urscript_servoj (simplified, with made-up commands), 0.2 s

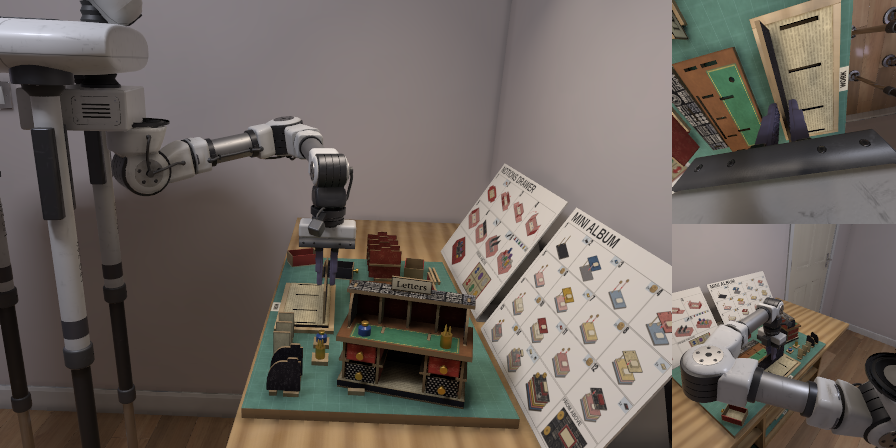R joints -28 100 90 114 81 86 14, 630 -224 86, 0 0 -100, -99 17 0, 15. Torso joints 608. Base. Camera 480 -1208 506, 16 94 -29, 99 -16 3
servoj([-0.4832, 1.7373, 1.5683, 1.9897, 1.4147, 1.5010, 0.2415])
rq_move(221)
set_torso([0.608])
set_base([0.000, 0.000, 0.0000])

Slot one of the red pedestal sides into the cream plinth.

servoj([-0.4849, 1.7476, 1.5516, 1.9869, 1.3986, 1.5119, 0.2442])
